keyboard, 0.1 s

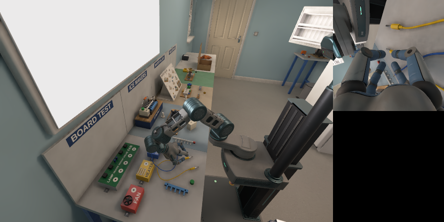R 121 769 631, 72 64 27, -67 55 50, 28, tips 0 -23 158, 24 0 158, 0 24 158, -24 0 158. Base. Camera 824, 1 57 82, 100 -2 0

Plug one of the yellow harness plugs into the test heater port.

> d6 f5 w2 x1
